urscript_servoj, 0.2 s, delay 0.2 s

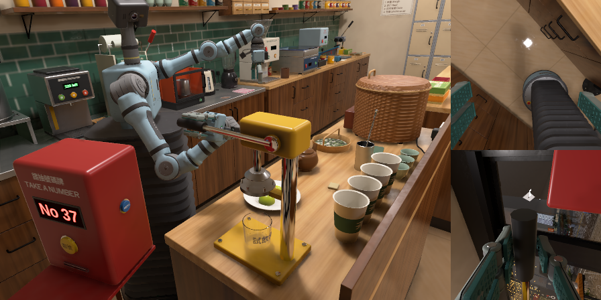R joints 22 23 105 -103 -105 129, 267 -497 345, -46 -81 35, -23 -27 -94, 28. L joints 101 0 14 0 -115 0, 551 214 314, 0 0 -100, 0 -100 0, 120. Torso joints 419. Camera 328 -1228 584, 3 92 -40, 100 -5 -6
servoj([0.3768, 0.3947, 1.8379, -1.7973, -1.8292, 2.2441]) # right
rq_move(195) # right
servoj([1.7579, -0.0003, 0.2469, -0.0004, -2.0044, -0.0002]) # left
rq_move(0) # left
set_torso([0.419])

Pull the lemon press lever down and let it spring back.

servoj([0.4054, 0.3262, 1.8157, -1.8507, -1.8046, 2.2412]) # right
rq_move(157) # right
servoj([1.7733, 0.0015, 0.2112, -0.0002, -1.9837, -0.0014]) # left
